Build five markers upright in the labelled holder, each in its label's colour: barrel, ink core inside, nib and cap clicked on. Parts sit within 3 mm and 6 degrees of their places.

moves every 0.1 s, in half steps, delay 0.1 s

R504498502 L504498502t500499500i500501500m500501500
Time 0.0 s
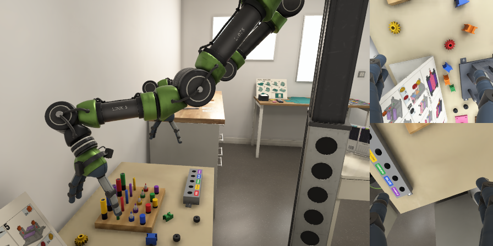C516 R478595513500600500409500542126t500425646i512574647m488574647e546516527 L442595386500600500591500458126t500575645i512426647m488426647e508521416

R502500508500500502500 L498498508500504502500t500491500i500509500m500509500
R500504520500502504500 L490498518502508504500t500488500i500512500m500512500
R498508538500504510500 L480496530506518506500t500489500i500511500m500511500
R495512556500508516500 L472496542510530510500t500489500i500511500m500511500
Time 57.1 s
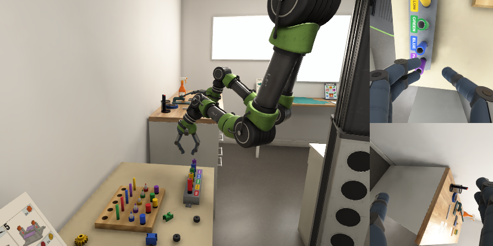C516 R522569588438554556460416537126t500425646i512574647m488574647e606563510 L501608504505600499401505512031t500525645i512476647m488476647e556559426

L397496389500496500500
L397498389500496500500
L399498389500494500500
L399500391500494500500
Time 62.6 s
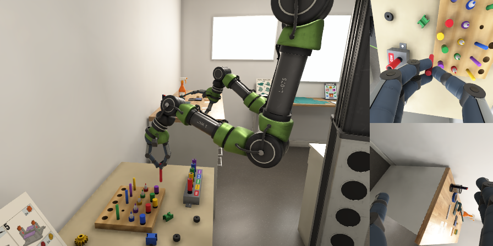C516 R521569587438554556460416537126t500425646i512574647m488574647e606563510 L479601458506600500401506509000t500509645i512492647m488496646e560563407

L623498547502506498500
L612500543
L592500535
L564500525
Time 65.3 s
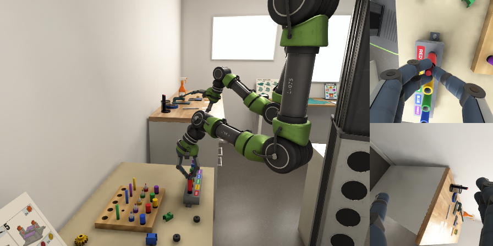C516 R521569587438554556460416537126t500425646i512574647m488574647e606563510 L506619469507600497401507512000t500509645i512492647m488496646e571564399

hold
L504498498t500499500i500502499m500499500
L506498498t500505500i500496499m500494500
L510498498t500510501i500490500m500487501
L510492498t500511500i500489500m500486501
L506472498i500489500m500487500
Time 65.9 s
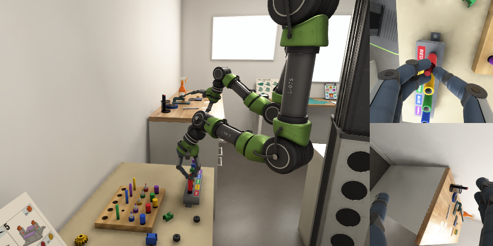C516 R521569587438554556460416537126t500425646i512574647m488574647e606563510 L506619468507600497401507512010t500515646i512487647m488488646e571564398

L494454500i500495500m500494500
L452458507m500498500
L408474515
L374490519
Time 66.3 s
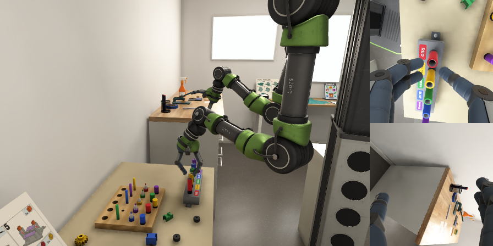C516 R522569587438554556460416537126t500425646i512574647m488574647e606563510 L503613469507600497401507512023t500520645i512480647m488480647e568564402

L358496520502500502500
L354498520
L356498520
L358500520502498502500
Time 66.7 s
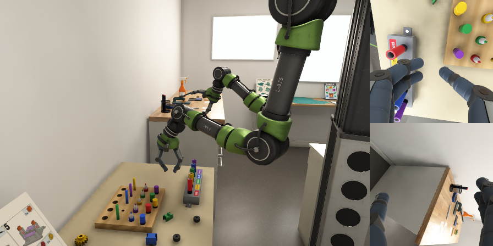C516 R521569588438554556460416537126t500425646i512574647m488574647e606563510 L483613472507600497401507512023t500520645i512480647m488480647e559562412

L358506520
L362516520504498502500
L372528519
L400540513
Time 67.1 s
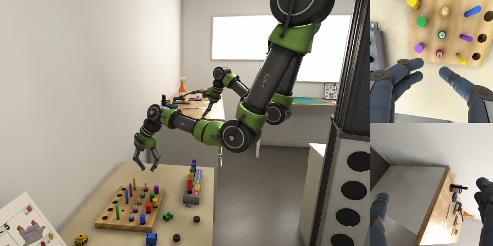C516 R522569587438554556460416537126t500425646i512574647m488574647e606563510 L460614476507600498401507512023t500520645i512480647m488480647e542557422

L434546507
L468536504
hold
hold
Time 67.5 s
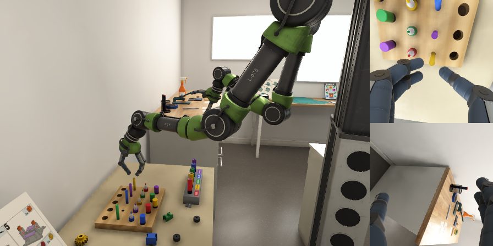C516 R521569587438554556460416537126t500425646i512574647m488574647e606563510 L446622478507600499401507511023t500520645i512480647m488480647e530550428

hold
hold
L500500498
hold
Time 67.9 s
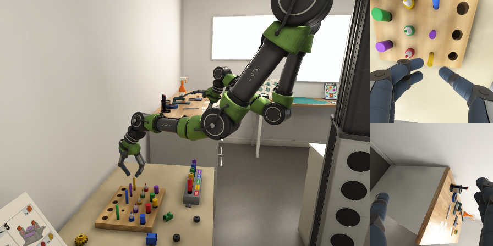C516 R522569587438554556460416537126t500425646i512574647m488574647e606563510 L445622478506600499401506511023t500520645i512480647m488480647e530550428

hold
L502514496t500495500i500505500m500505500
L502528496
L500534496i500505500m500505500
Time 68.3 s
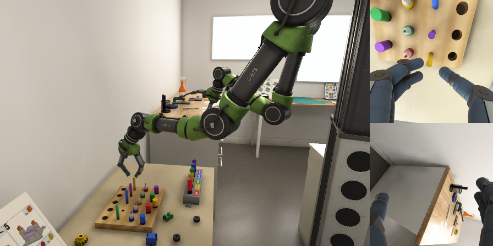C516 R521569587438554556460416537126t500425646i512574647m488574647e606563510 L445623478506600499401506511019t500518645i512482647m488482647e529550428

L500530498t500495500i500505500m500505500
L500520498t500495500i500505500m500505500
Lt500495500i500505500m500505500
Lt500495500i500505500m500505500
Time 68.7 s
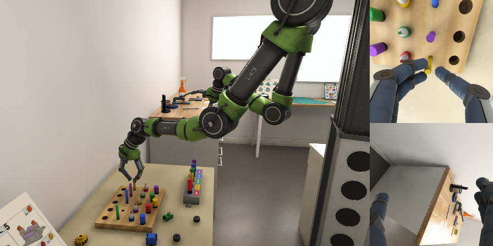C516 R521569587438554556460416537126t500425646i512574647m488574647e606563510 L445628478506600499401506511007t500512645i512488647m488488647e528549429

Lt500495500i500505500m500505500
Lt500495500i500505500m500506500
Lt500499499i500501499m500501499
Lt500499499i500501499m500501499
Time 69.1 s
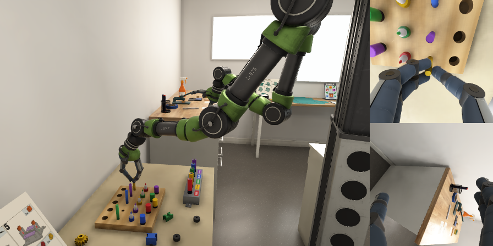C516 R522569587438554556460416537126t500425646i512574647m488574647e606563510 L445628478506600499401506511000t500508646i512492647m488493647e528549429

hold
L502484498t500497499i500503499m500503499
L502460498
L502426498
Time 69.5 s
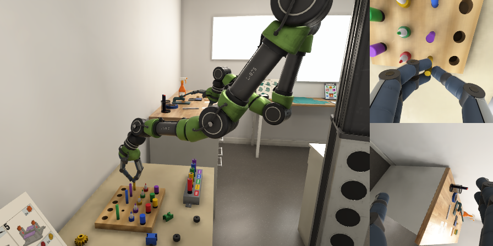C516 R521569587438554556460416537126t500425646i512574647m488574647e606563510 L445627478506600499401506511000t500508645i512492646m488493646e529549429

L504394498
L524382498
L558390501
L594416501
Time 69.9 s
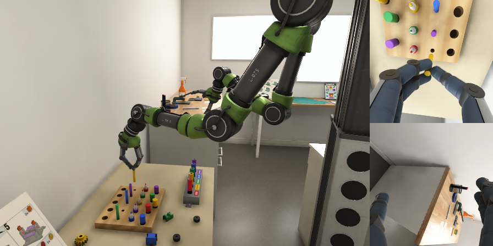C516 R521569587438554556460416537126t500425646i512574647m488574647e606563510 L448609478506600499401506511000t500508645i512493646m488493646e533553426

L622444503
L638466504
L644482506500502498500
L646492506
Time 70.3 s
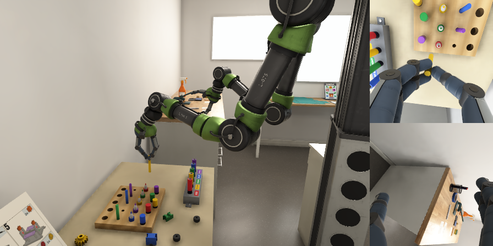C516 R522569587438554556460416537126t500425646i512574647m488574647e606563510 L466602479505600499401505512000t500508645i512493646m488493646e543557422

L646498504
L644500504
L640500504
L626500503500502498500
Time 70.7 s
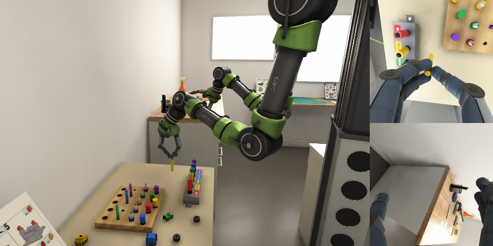C516 R521569587438554556460416537126t500425646i512574647m488574647e606563510 L492601480506600499401506512000t500508645i512493646m488493646e560562413

L604500501
L572500499
L540500498
L518500498
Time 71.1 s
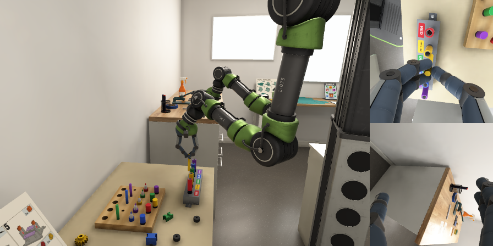C516 R522569587438554556460416537126t500425646i512574647m488574647e606563510 L505601480506600499401506513000t500508645i512493646m488493646e565563408

hold
hold
hold
L502506498
L502514498
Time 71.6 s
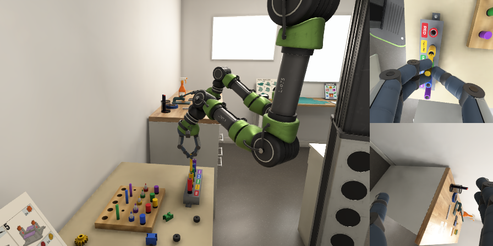C516 R521569587438554556460416537126t500425646i512574647m488574647e606563510 L507601480507600499401507513000t500508645i512493646m488493646e566563407

L502520498
L502526498
L502540498
L502554498
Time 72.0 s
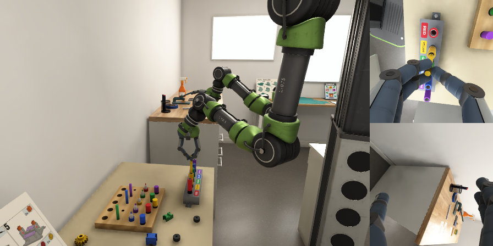C516 R522569587438554556460416537126t500425646i512574647m488574647e606563510 L507605480507600499401507513000t500508645i512493646m488493646e566563407

L502562498
L502564498
L502554498
L502540498
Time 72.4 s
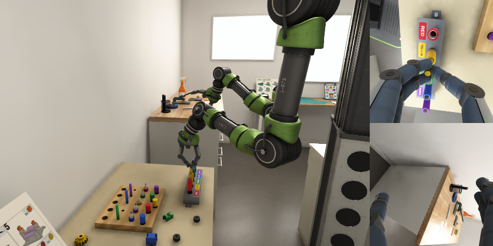C516 R522569587438554556460416537126t500425646i512574647m488574647e606563510 L507615481507600499401507513000t500508645i512493646m488493646e567563406

L502522498
hold
hold
L500500498
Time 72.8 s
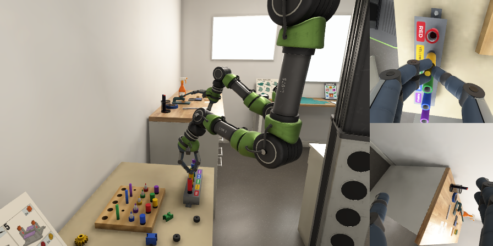C516 R521569587438554556460416537126t500425646i512574647m488574647e606563510 L507619480507600499401507513000t500508645i512493646m488493646e567563405

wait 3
L504498500
L508498498t500501500i500499500m500498500
L510498498t500508500i500493500m500492500
L512494496t500512500i500489500m500488500
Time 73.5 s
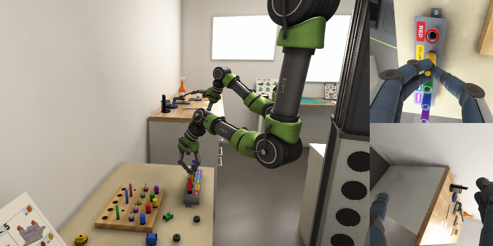C516 R521569587438554556460416537126t500425646i512574647m488574647e606563510 L507619481507600499401507513000t500508645i512492646m488492646e567563405

L508474496t500511500i500488500m500488500
L498454492i500490500m500490500
L464456470i500496500m500496500
L429472443498498500500m500499500
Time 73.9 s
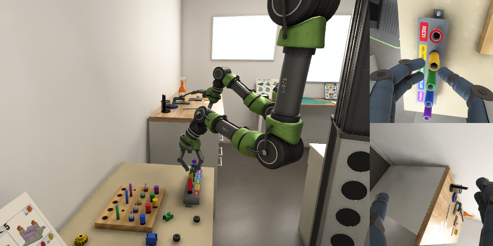C516 R522569587438554556460416537126t500425646i512574647m488574647e606563510 L508615480507600499401507513023t500520645i512480646m488480646e567563405

L401490423498496500500i500501500m500501500
L389496415500492500500
L385498413500490502500
L385498413500488502500
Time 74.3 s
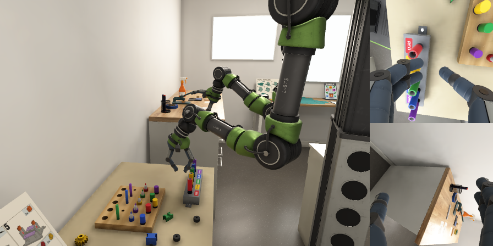C516 R522569587438554556460416537126t500425646i512574647m488574647e606563510 L495613470507600499401507511023t500520645i512480646m488480646e566563405

L385500413500488502500
L387500413500488502500
L385500413500488502500
L387502413498488502500
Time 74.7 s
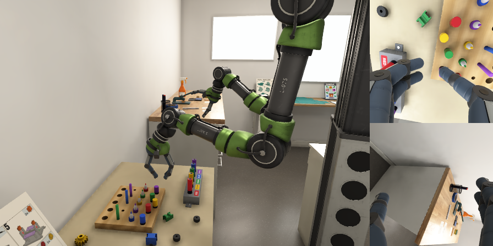C516 R521569587438554556460416537126t500425646i512574647m488574647e606563510 L475613456507600500400507505023t500520645i512480646m488480646e560563407

L387506413498488502500
L387510415500488502500
L391520417500490502500
L397528423500490502500
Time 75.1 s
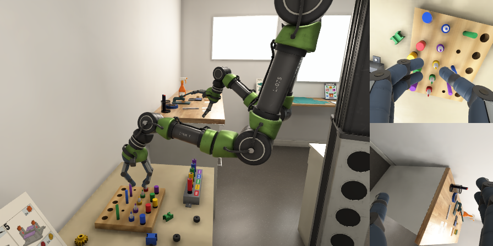C516 R521569587438554556460416537126t500425646i512574647m488574647e606563510 L456614442507600500400507498023t500520645i512480646m488480646e550561409

L421538439
L446542455
L472532476
hold
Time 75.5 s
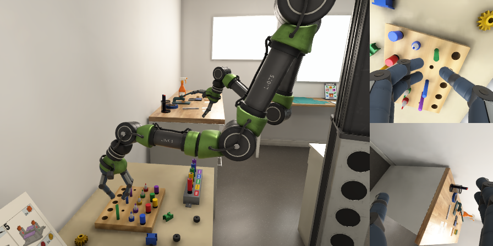C516 R521569587438554556460416537126t500425646i512574647m488574647e606563510 L442620431507600501400507493023t500520645i512480646m488480646e539558409

L498504496
hold
hold
hold
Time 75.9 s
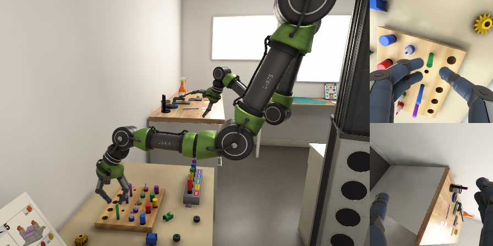C516 R522569587438554556460416537126t500425646i512574647m488574647e606563510 L440622430506600500400506493023t500520645i512480646m488480646e538558409

L502516500t500496500i500504500m500504500
L502530500
L502536500t500496500i500504500m500504500
L502530500t500496500i500504500m500504500
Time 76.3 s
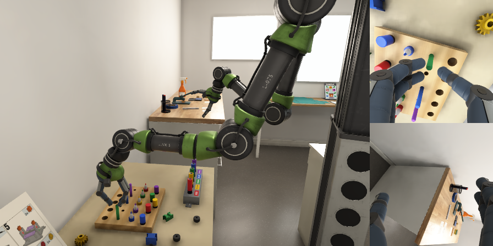C516 R521569587438554556460416537126t500425646i512574647m488574647e606563510 L440625430506600500400506493017t500517645i512483646m488483646e538558409

L502518500t500496500i500504500m500504500
Lt500496500i500504500m500504500
Lt500496500i500504500m500504500
Lt500496500i500504500m500504500
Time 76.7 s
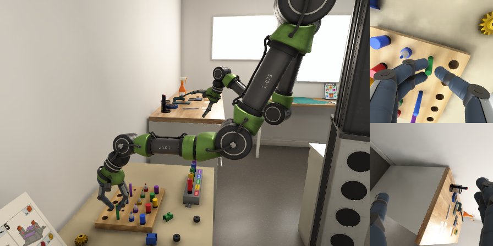C516 R521569587438554556460416537126t500425646i512574647m488574647e606563510 L440628430506600500400506493007t500512645i512488646m488488646e537557409

Lt500496500i500504500m500504500
Lt500496500i500505500m500504500
Lt500496500i500505500m500505500
Lt500501500i500505500m500505500
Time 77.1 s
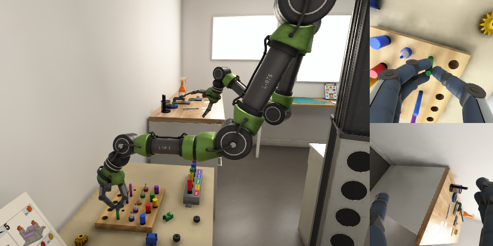C516 R521569587438554556460416537126t500425646i512574647m488574647e606563510 L440628430506600500400506493000t500509645i512492647m488491647e537557409

L502486498t500498499i500501499m500501499
L502462498
L502430498t500496499i500501499m500501499
L502398500
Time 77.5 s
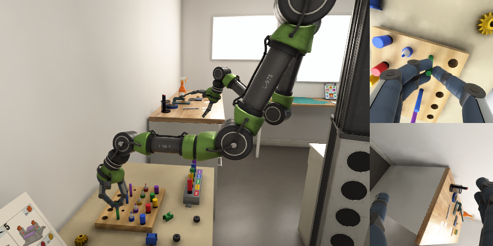C516 R521569587438554556460416537126t500425646i512574647m488574647e606563510 L440625430506600500400506493000t500509645i512493646m488492646e537558409

L516388512
L542396536500502500500
L567420559500506500500
L587444577500508500500
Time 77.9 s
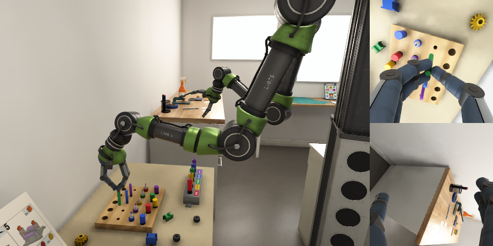C516 R521569587438554556460416537126t500425646i512574647m488574647e606563510 L443608433506600500400506494000t500508645i512493646m488492647e540558409

L597464585500508498500
L601478589500510498500
L603486591500510498500
L603492591500510498500
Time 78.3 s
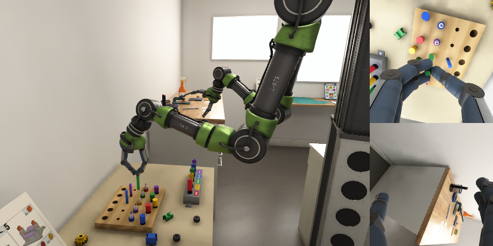C516 R522569587438554556460416537126t500425646i512574647m488574647e606563510 L461602449506600500400506500000t500508645i512493646m488492647e551561410

L603494591500510498500
L603496591500510498500
L603498591500508498500
L603500591502508498500
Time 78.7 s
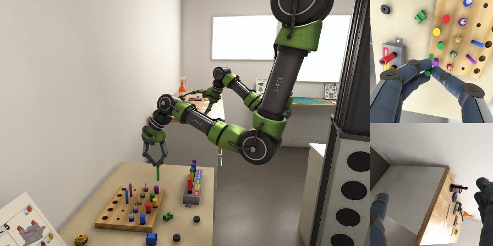C516 R521569587438554556460416537126t500425646i512574647m488574647e606563510 L477601464506600499400506505000t500508645i512493646m488492647e557562411

L603500591502508498500
L603500589502510498500
L601498589500510498500
L599498587500508500500
